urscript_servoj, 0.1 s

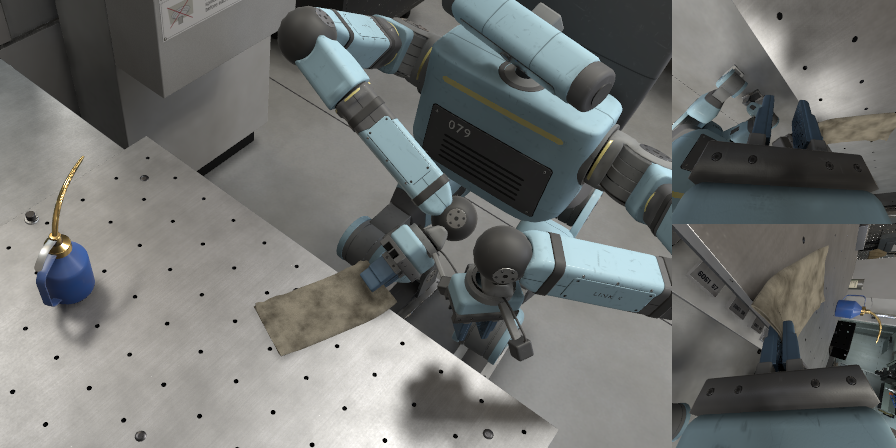R joints 121 2 -112 102 -116 92 30, 587 37 897, 80 -31 -52, 48 -18 86, 3. L joints 116 39 -97 92 111 -99 -78, 602 223 976, 0 0 -100, 74 -67 0, 26. Torso joints 17. Camera 1237 359 1864, -55 -35 -76, -63 77 10
servoj([2.1075, 0.0269, -1.9597, 1.7725, -2.0169, 1.6103, 0.5240]) # right
rq_move(247) # right
servoj([2.0307, 0.6726, -1.6948, 1.6136, 1.9356, -1.7224, -1.3653]) # left
rq_move(185) # left
set_torso([0.017])

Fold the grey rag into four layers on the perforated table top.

servoj([2.0856, 0.0911, -1.8712, 1.7057, -1.8648, 1.5638, 0.3820]) # right
rq_move(255) # right
